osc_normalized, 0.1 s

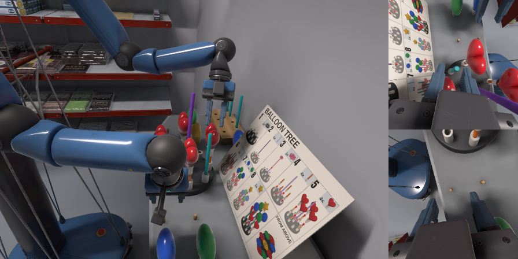R 527 -140 140, -10 38 -92, 97 26 0, 58. L 617 71 258, 2 -57 -82, -100 -4 0, 30. Base. Camera 644 -562 622, -12 84 -53, 98 17 6

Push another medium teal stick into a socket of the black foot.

[0.000, 0.000, 0.000, 0.000, 0.000, 0.000, -0.23, 0.008, 0.103, 0.006, 0.002, 0.006, 0.081, 0.36, 0.000, 0.000, 0.000]
